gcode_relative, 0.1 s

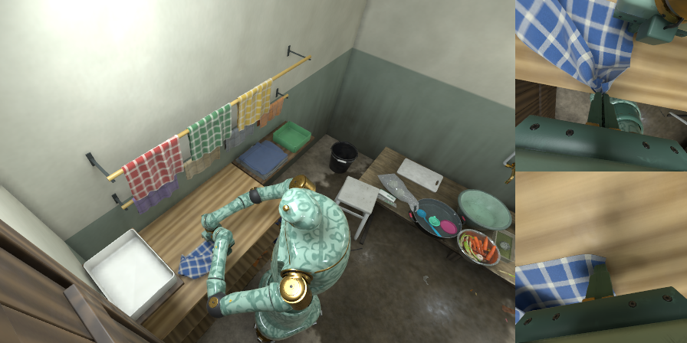R 494 -104 814, 0 1 -100, -54 -84 -1, 0. L 396 11 911, 2 -3 -100, -54 -84 1, 2. Base. Camera 188 573 2275, 7 -64 -76, -99 -16 4

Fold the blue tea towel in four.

T1 G91 G1 X-0.2 Y0.7 Z3.0 A0.0 B0.0 C0.0 S5.8
T2 G91 G1 X0.0 Y0.0 Z0.0 A0.0 B0.0 C0.0 S0.3
